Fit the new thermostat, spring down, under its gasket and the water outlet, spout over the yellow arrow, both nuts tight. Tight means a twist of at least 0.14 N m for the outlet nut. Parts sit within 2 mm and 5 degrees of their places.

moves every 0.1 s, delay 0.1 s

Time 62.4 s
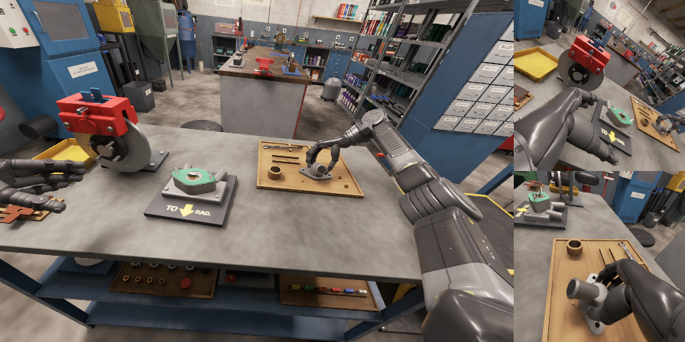C539 R565599383477592468418500558046t515516624i521576625m504577625r488572622l473574609e597565311 L423564311586537535541491409096t515512623i521394624m504394625r487393622l472396602e391606223 E474528

R500495499t501521496i499487498m500491499r500497500l500497500
R500490499t501521496r500496500l500496500
R499483499i499486498m501490498r500497500
R499477498
R499475498
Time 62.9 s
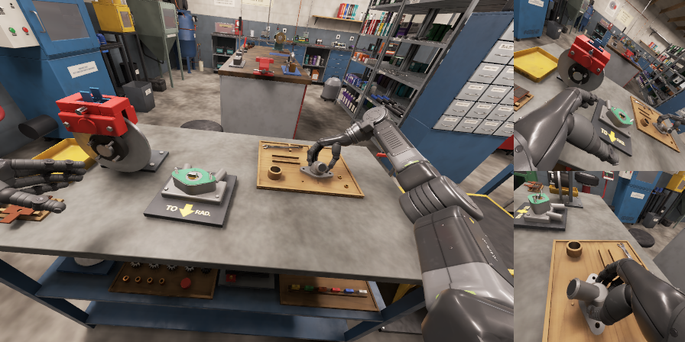C539 R565596383477592468418500558044t515517624i521575626m503576626r488568622l473570609e597564311 L423564311586537535541491409096t515512623i521394624m504394625r487393622l472396602e391606222 E474528

R499478498
R499485498
R499492499
hold
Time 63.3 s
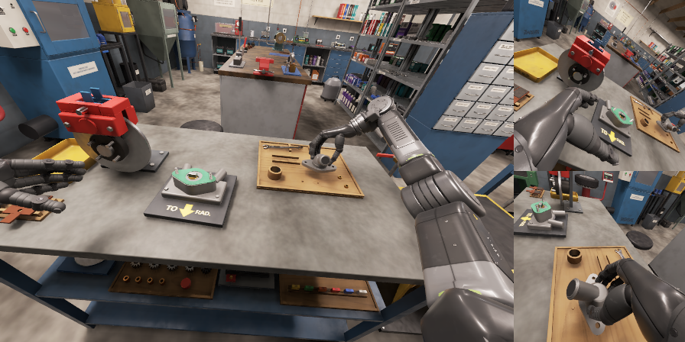C539 R565589383477592468418500558044t515516624i521575626m504576626r488568622l473570609e596561312 L423564311586537535541491409096t515512623i521394624m504394625r487393622l472396602e391606223 E474528

Rt502520496i500488497m500492497
R500498498m500492498
Rt502519496
Rt502521496
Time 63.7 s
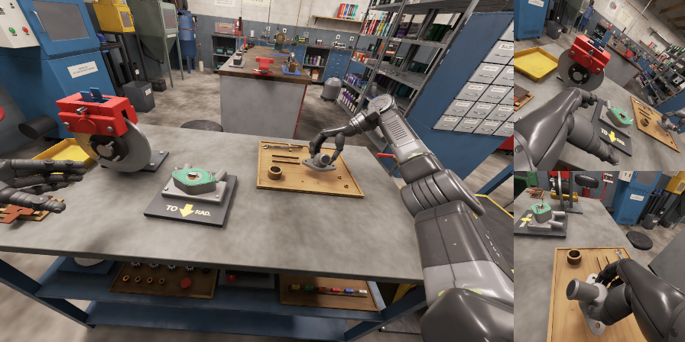C539 R565588383477592468418500558044t515516624i521574626m504575625r488568622l473570609e596561312 L423564311586537535541491409096t515512623i521394624m504394625r487393622l472396602e391606222 E474528

R492497496500499500500t502522496i499488498m501491498
R478496491
R463494486
R454492483m500491498
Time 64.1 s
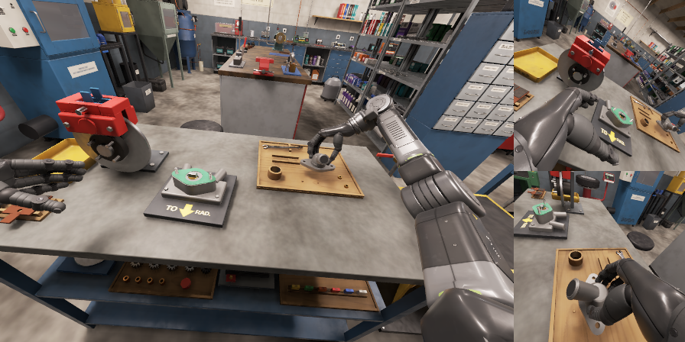C539 R560588382478592468418500557044t515516624i521575626m504575626r488568622l473570609e597563311 L423564311586537535541491409096t515512623i521394624m504394625r487393622l472396602e391606222 E474528

R449490482500499500500e502503497
R448488481
R447487481500499501500
R448487481
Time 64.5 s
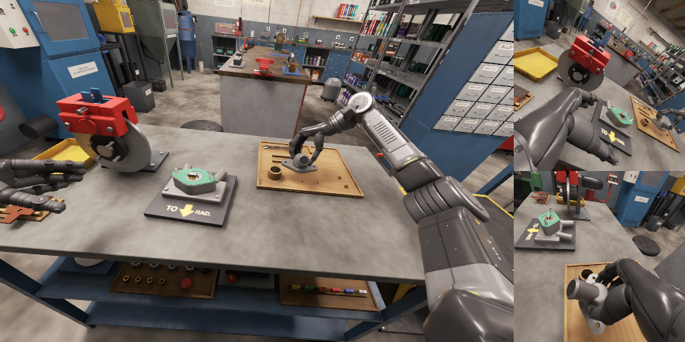C539 R543586376479592467417501556044t515517624i521575626m504576626r488568622l473570609e598564310 L423564311586537535541491409096t515512623i521394624m504394625r487393622l472396602e391606223 E474528

R448487481500499501500
R449486481
R448486481e482497510
R449486481501499500500t502520496e480496511
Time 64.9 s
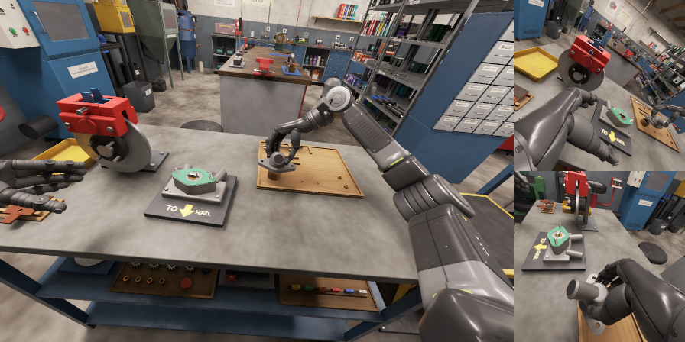C539 R522581369478592467417500555044t515517624i521575626m504576626r488568622l473570609e594565313 L423564311586537535541491409096t515512623i521394624m504394625r487393622l472396602e391606223 E474528

R448486481e476496512
R448487481500499500500e473497513
R448487482500499501500e470496513
R448488481e469495512
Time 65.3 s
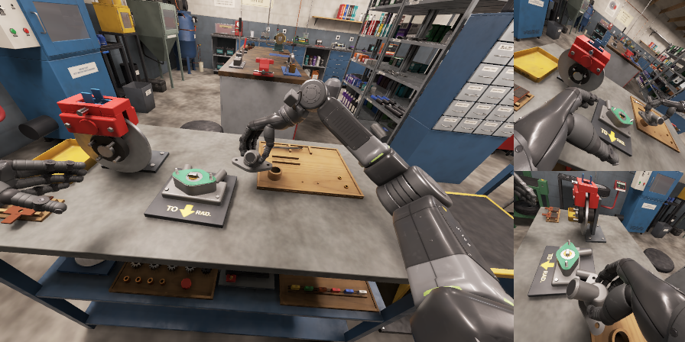C539 R502577363479592467416500554044t515516624i521575626m504575626r488568622l473570609e585564318 L423564311586537535541491409096t515512623i521394624m504394625r487393622l472396602e391606223 E474528

R449488481500499501500
R448489480
R451493482500499500500
R455495484
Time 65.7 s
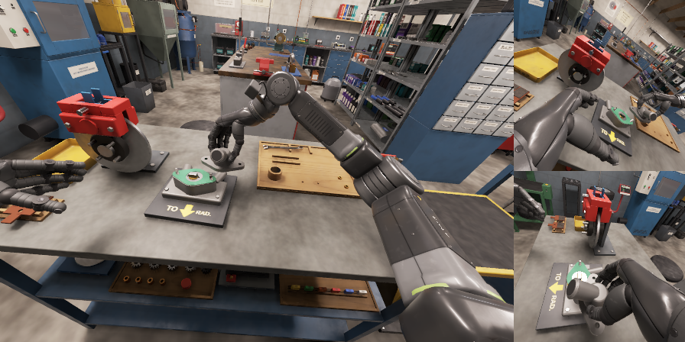C539 R481573356479592467415499553044t516516624i521575626m504575626r488568622l473570609e573562322 L423564311586537535541491409096t515512623i521394624m504394625r487393622l472396602e391606223 E474528

R464500487500499500500
R474506490
R486507494
R495504497
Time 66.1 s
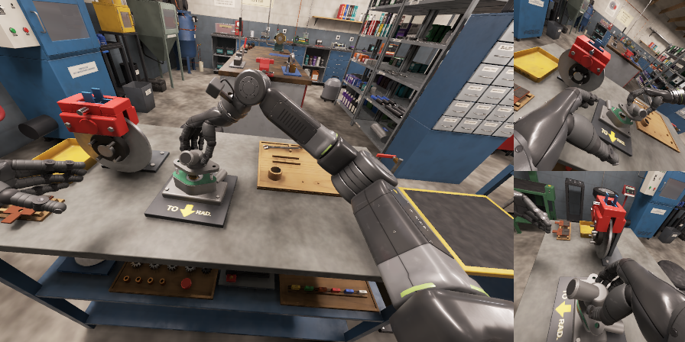C539 R465574351479592466414500552044t516516624i521575626m504575626r488568622l473570609e561562324 L423564311586537535541491409096t515512623i521394624m504394625r487393622l472396602e391606223 E474528

hold
hold
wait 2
R502499500
hold
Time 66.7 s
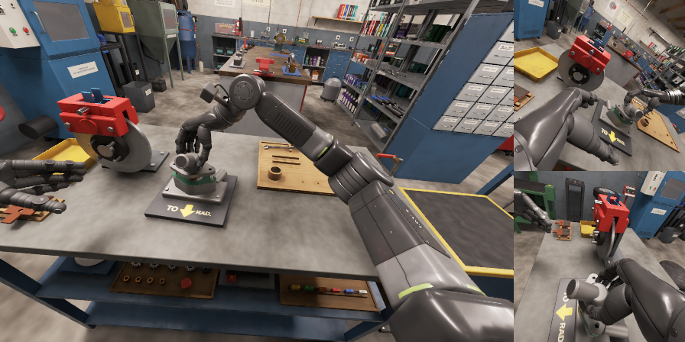C539 R464575350479592467415499552044t516516624i521575626m504575626r488568622l473570609e561562324 L423564311586537535541491409096t515512623i521394624m504394625r487393622l472396602e391606223 E474528

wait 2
R501498499
R501500500500499501500
R501502501501498501500
R501504501
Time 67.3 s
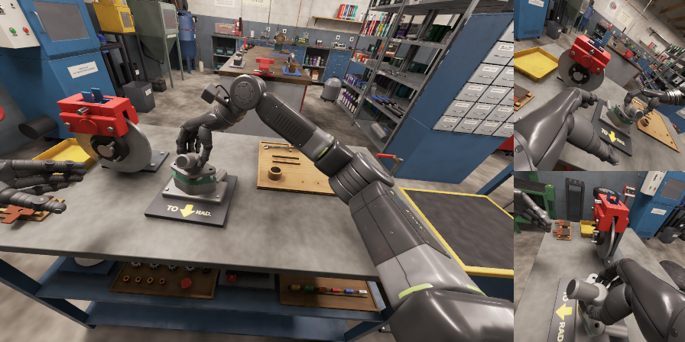C539 R465575351479592467414499552044t516516624i521575626m504575626r488568622l473570609e561562324 L423564311586537535541491409096t515512623i521394624m504394625r487393622l472396602e391606223 E474528

R501504500
R501504499
R501505499
R501505499t500520496
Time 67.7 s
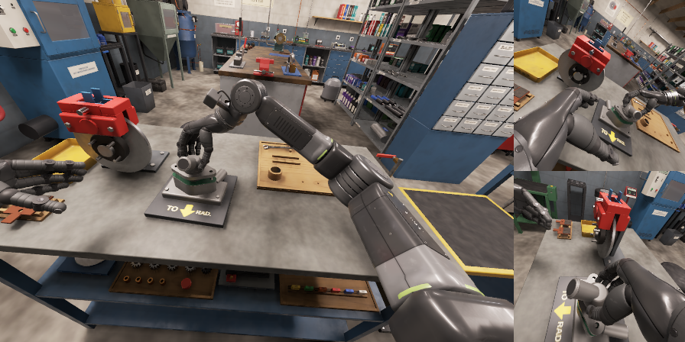C539 R465577351479592467414498550044t516516624i521575626m504575626r488568622l473570609e561564324 L423564311586537535541491409096t515512623i521394624m504394625r487393622l472396602e391606223 E474528

R501505499e501500500
R501503499
R501503499
R501504499
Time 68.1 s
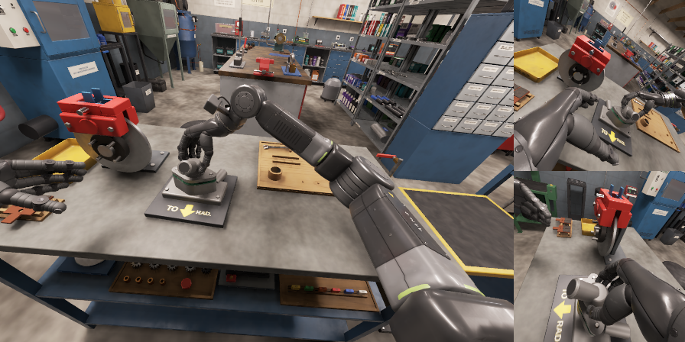C539 R465580351479592467414498550044t515516624i521575626m504575626r488568622l473570609e562564324 L423564311586537535541491409096t515512623i521394624m504394625r487393622l472396602e391606223 E474528

R501504499
R501502499
hold
R501498499
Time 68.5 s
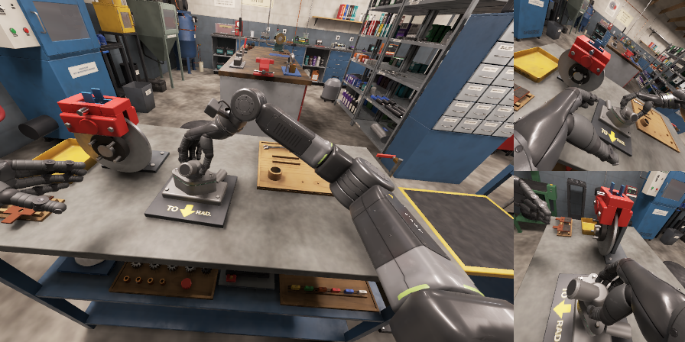C538 R465581351479592467414498550044t515516624i521575626m504575626r488568622l473570609e563565324 L423564311586537535541491409096t515512623i521394624m504394625r487393622l472396602e391606223 E474528

hold
hold
hold
hold
hold
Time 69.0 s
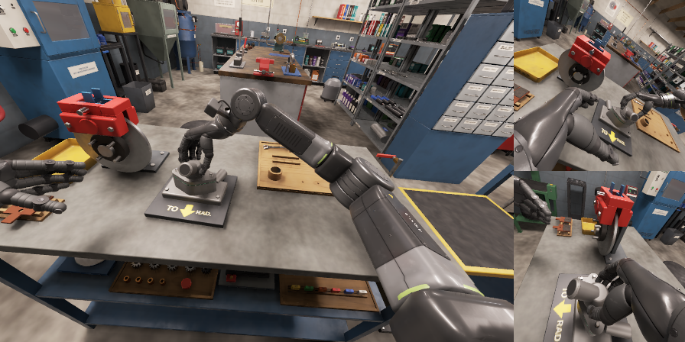C539 R465581351479592467414498550044t515516624i521575626m504575626r488568622l473570609e563565324 L423564311586537535541491409096t515512623i521394624m504394625r487393622l472396602e391606223 E474528

R501499499t500510499i500494499m501496499
Rt501500500i500499500m500499500
Rt500499500i500501500m500501500r500501500l500501500
Rt500499500i500502500m500502500r500502500l500502500
Rt500498500i500502500m500502500r500503500l500503500
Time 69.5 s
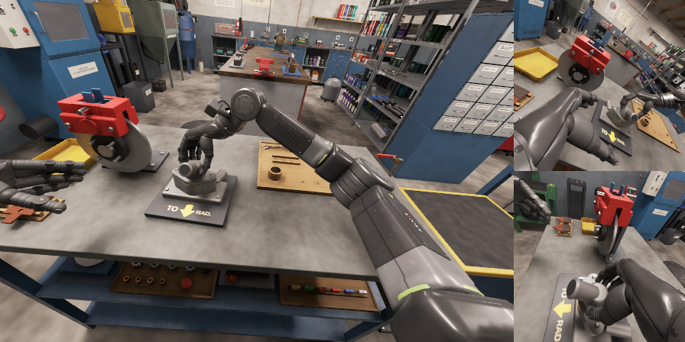C539 R465581351479592467414498550048t516514625i521577626m504578626r488569622l473571609e563565324 L423564311586537535541491409096t515512623i521394624m504394625r487393622l472396602e391606223 E474528

Rt500497500i500502500m500503500r500504500l500504500
Rt500493500i500508500m500507500r500513500l500513500
Rt500492500i500510500m500509500r500514500l501514501
Rr500514500
Rt500498500
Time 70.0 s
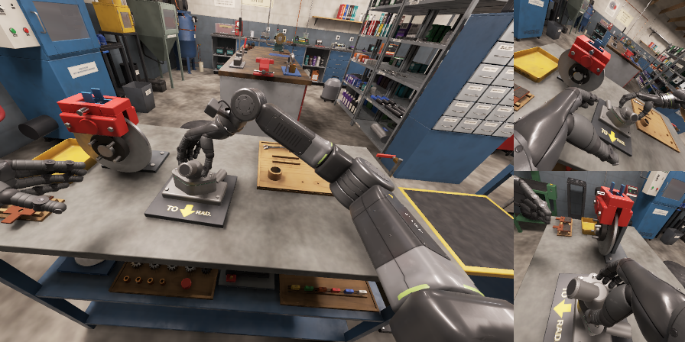C539 R465581351479592467414498550063t515507625i521586626m504585626r488583622l473586610e563565324 L423564311586537535541491409096t515512623i521394624m504394625r487393622l472396602e391606223 E474528

Rl499503499
Rl499503499
R500493499
R500484499
R500473499
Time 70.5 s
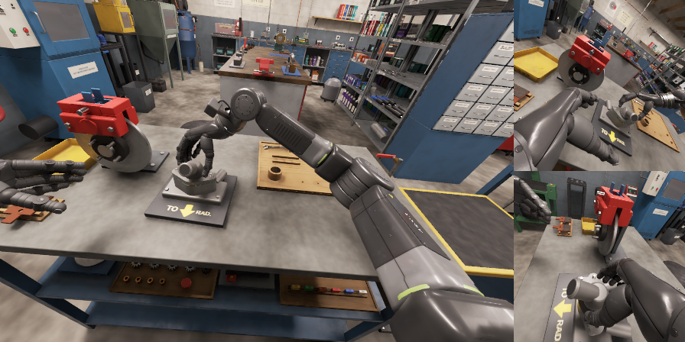C539 R465581351479592467414498550066t515506625i521588626m504587626r488588622l473587610e562565324 L423564311586537535541491409096t515512623i521394624m504394625r487393622l472396602e391606223 E474528

R501465499
R501463500
R501464500
R500474499
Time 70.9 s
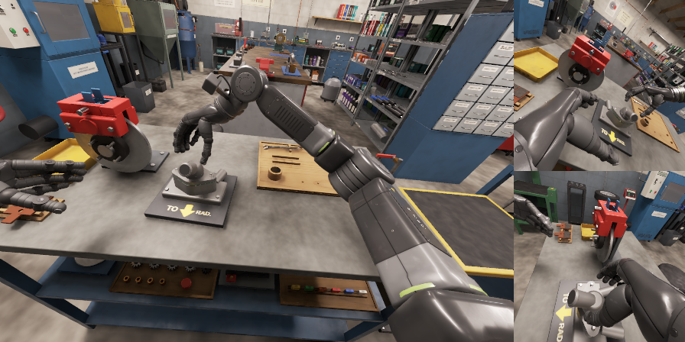C539 R465569351479592467414498550066t515506625i521588626m504587626r488588622l473587610e560559325 L423564311586537535541491409096t515512623i521394624m504394625r487393622l472396602e391606223 E474528

R500486498
R501496499
hold
hold
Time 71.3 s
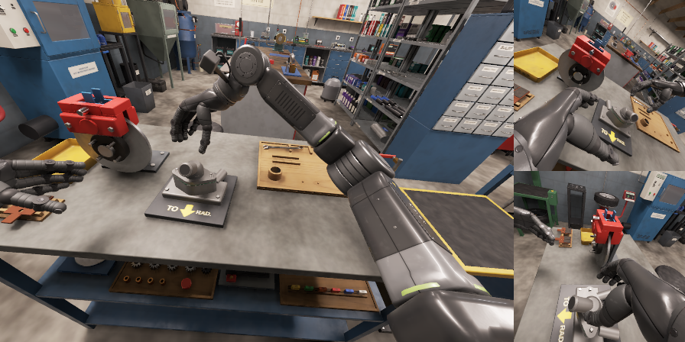C539 R465562351479592467414498550066t515506625i521588626m504587626r488588622l473587610e558556325 L423564311586537535541491409096t515512623i521394624m504394625r487393622l472396602e391606223 E474528

Rt499499500m500499499
Rt499495500i498505500m500486495r500493499l500501500
Rt500489500i496512500m501466479r500472490l502484501
Rt500485499i495515498m502461462r502455466l506458487
Rt501486498i496512497m502472460r503462452l506452463
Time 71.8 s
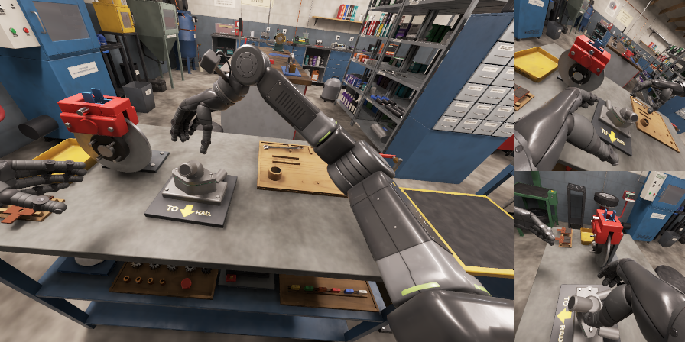C539 R465562351479592467414498550066t515501625i519594626m504571619r487577620l473584611e558556325 L423564311586537535541491409096t515512623i521394624m504394625r487393622l472396602e391606223 E474528

Rt500492498r502481461l503472453
Ri499503499m501497489r501496481l501493467
Rm500499494l500503485
Rm500500495r500500495l500501494
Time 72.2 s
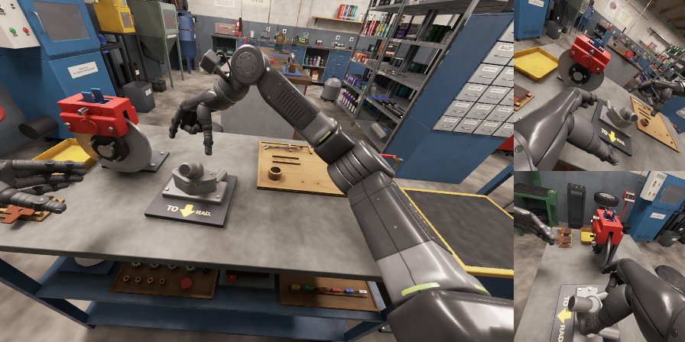C539 R465562351479592467414498550071t515488623i516606623m506543579r490540572l479538566e558556325 L423564311586537535541491409096t515512623i521394624m504394625r487393622l472396602e391606223 E474528

R502499499500503500500t500510502i500488502r500501495
R503498499501508499500t500515501i499482498
R508497500502513499500t500516498i499483496
R513497501502516499500t500512493i500487488e519494498
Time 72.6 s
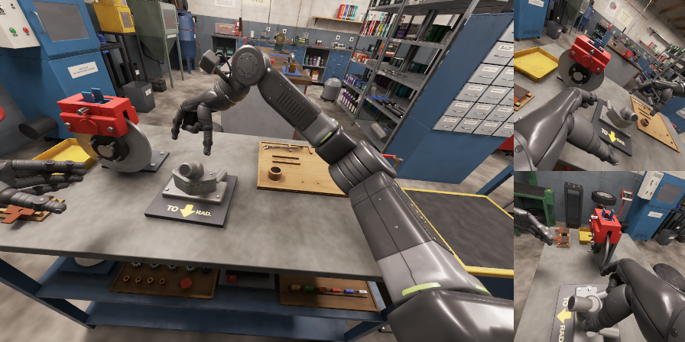C539 R465562351478592468416499554058t515496624i515594625m506543574r490540566l478539560e559555325 L423564311586537535541491409096t515512623i521394624m504394625r487393622l472396602e391606223 E474528

R519499503502519498500t500512485i501488485
R524501504502520497500t501510485i502490488
R527502504503520497500t501511489i501490494
R529504505502520497500t502512495i501494499
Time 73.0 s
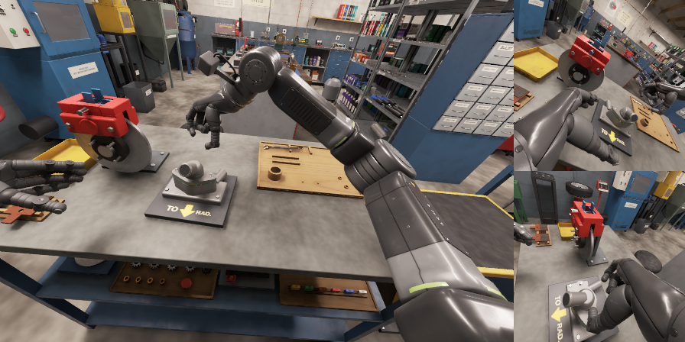C538 R471562353474594477432499573031t516514611i516576609m506543574r490540566l478539560e568553324 L423564311586537535541491409096t515512623i521394624m504394625r487393622l472396602e391606223 E474528

R531504505502519497500i500495500
R533505506502520497500t501508500i501495501
R534505507502520497500t500505500i500495500
R534506507501520497500t499499499i501495498m500501499r500500499l501500499
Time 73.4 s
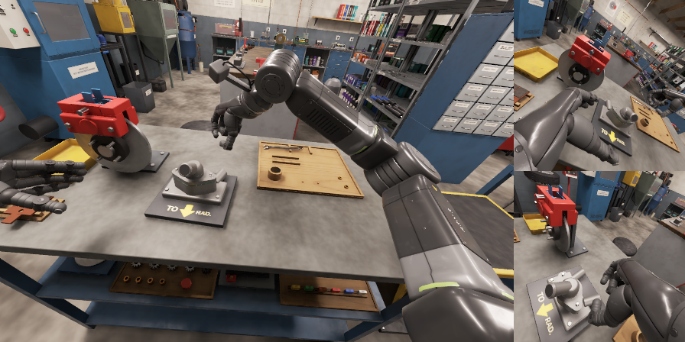C538 R485565356472595488457498590014t517526607i517568608m506543574r490540566l478539560e580553320 L423564311586537535541491409096t515512623i521394624m504394625r487393622l472396602e391606223 E474528

R535507507501519496500t499496500i500498500m500501500r499500500l501500500
R536507507500519496500t500501500r500500501e519497492
R537507507500519496500t501505498i501494498m500500499r500500499l500500499
R538507507500520496500t501501500i500499500m500500501r501500500l500499500
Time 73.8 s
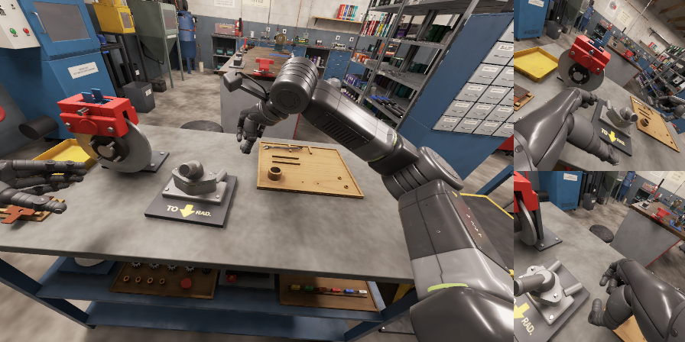C538 R497568359474597496479499598015t517525606i517566608m506544574r490540566l479539560e586553318 L423564311586537535541491409096t515512623i521394624m504394625r487393622l472396602e391606223 E474528

R538508508500520496500t501501500i500501500l500499500
R538509508500519496500t500500501m500500501r500500501l500500501
R538509508500519496500
R539509508500519496500
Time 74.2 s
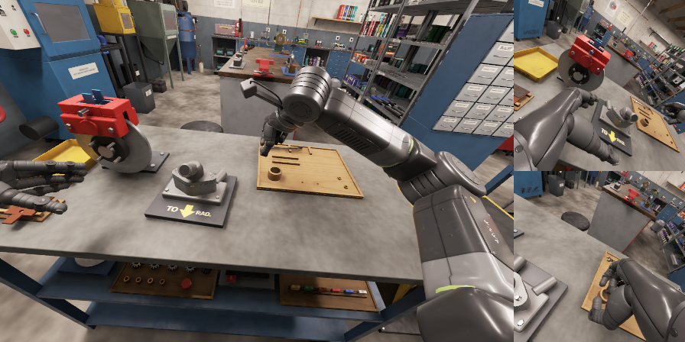C538 R512571362478598502506499600011t518528606i518565607m506544575r491540566l479538560e592553315 L423564312586537535541491409096t515512623i521394624m504394625r487393622l472396602e391606223 E474528

R539509509499520497500
R540509509499520497500e511499493
R539509509499520496500
R539509509499520496500
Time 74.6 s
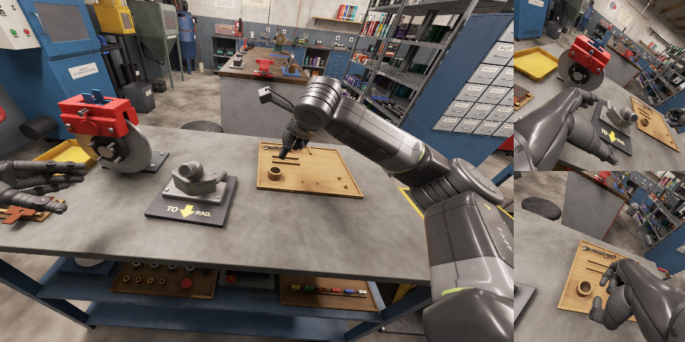C538 R528575366484598506532500595011t517529606i518565608m506544574r490540566l479539560e598554312 L423564312586537535541491409096t515512623i521394624m504394625r487393622l472396602e391606223 E474528

R540510509498520497500
R540511509498519497500
R541511509498520497500
R539511509498520497500
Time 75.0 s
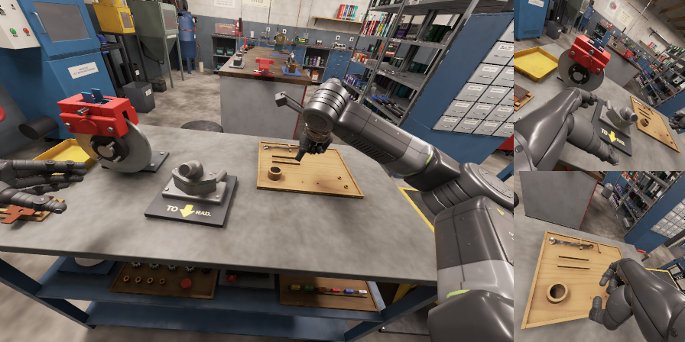C538 R544580370490599507557500582011t517529606i518565608m506544574r490540566l479539560e602555309 L423564311586537535541491409096t515512623i521394624m504394625r487393622l472396602e391606223 E474528

R540511509498520497500
R540511509498520497500e504500497
R540511509497520497500e504499497
R538510509497519498500
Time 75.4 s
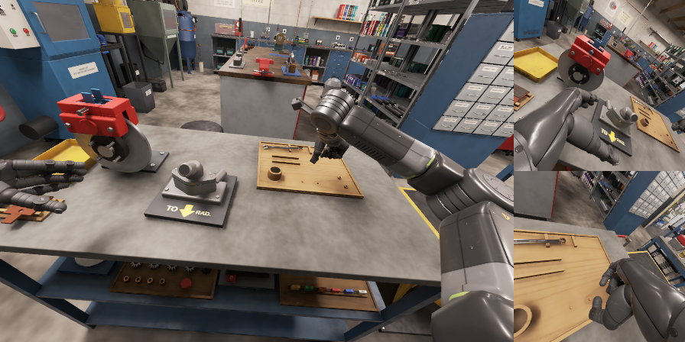C539 R562585374496600506579500562011t517529606i518565608m506544574r490540566l479539560e604555307 L423564311586537535541491409096t515512623i521394624m504394625r487393622l472396602e391606223 E474528

R538511509497520498500
R536512508498519498500
R534512508498519498500
R530511507498517499500
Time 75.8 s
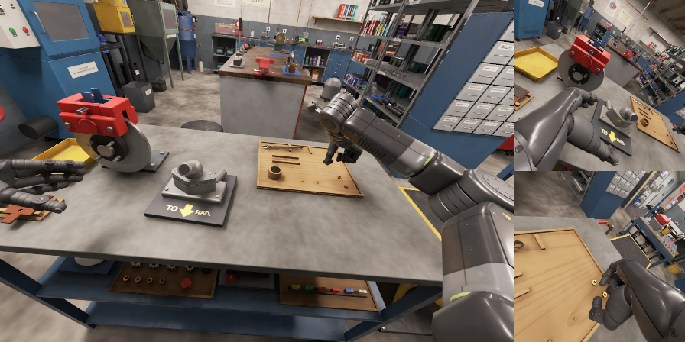C539 R575589377499600503591500541011t517529606i518565608m506544574r490540566l479539560e604556306 L423564311586537535541491409096t515512623i521394624m504394625r487393622l472396602e391606223 E474528

R525511506498514499500
R520512504
R515510502
R508505500
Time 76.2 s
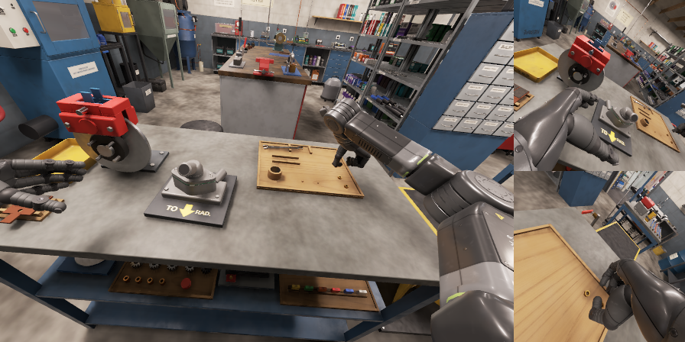C539 R586595379500600500597500524011t517529606i518565608m506544574r490540566l479539560e603558307 L423564311586537535541491409096t515512623i521394624m504394625r487393622l472396602e391606223 E474528

R502500499500500500500
hold
hold
hold
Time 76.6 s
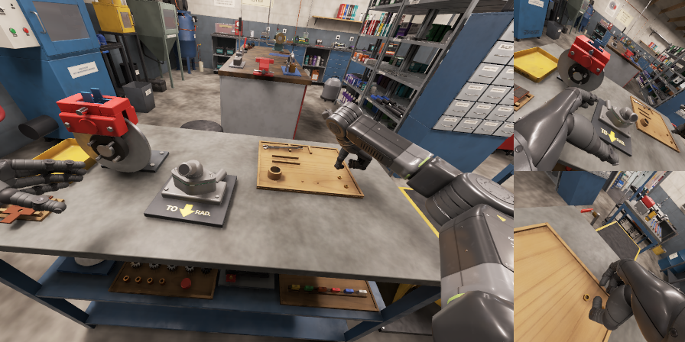C539 R588596380500600500597500524011t517529606i518565608m506544574r490540566l479539560e604558306 L423564311586537535541491409096t515512623i521394624m504394625r487393622l472396602e391606223 E474528

R500498499
hold
R499497499
hold
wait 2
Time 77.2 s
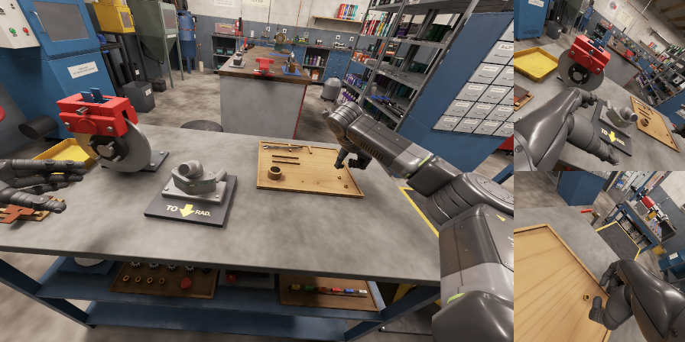C539 R588596380500600500597500524011t517529606i518565608m506544574r490540566l479539560e604558306 L423564311586537535541491409096t515512623i521394624m504394625r487393622l472396602e391606223 E474528

R499508498500504500500
R499518498500508500500
R498524498500508500500
R499522498501505500500
R499518498501503500500
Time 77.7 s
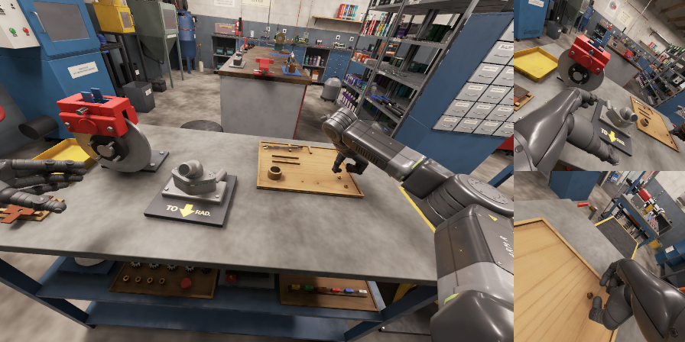C539 R588602380500600500599500516011t517529606i518565608m506544574r490540566l479539560e603560307 L423564311586537535541491409096t515512623i521394624m504394625r487393622l472396602e391606223 E474528

R500513498e499501501
R500506499
R500501499
hold
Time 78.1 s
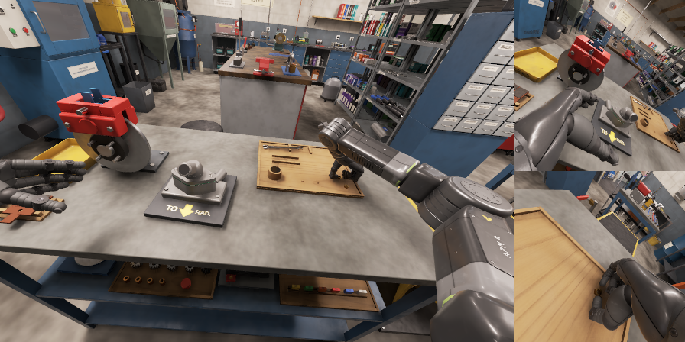C539 R588608380500600500599500514011t517529606i518565608m506544574r490540566l479539560e603561307 L423564311586537535541491409096t515512623i521394624m504394625r487393622l472396602e391606223 E474528

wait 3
R500499499
R500500499
hold
R499500499
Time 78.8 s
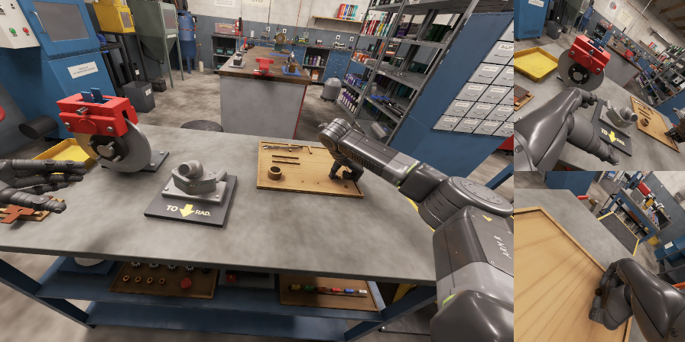C539 R588609380500600500599500514011t517529606i518565607m506544574r490540566l479539560e603561307 L423564311586537535541491409096t515512623i521394624m504394625r487393622l472396602e391606223 E474528

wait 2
Rt500502500i500498501
Rt500505500i500496501
hold
Ri500495500
Ri500495500
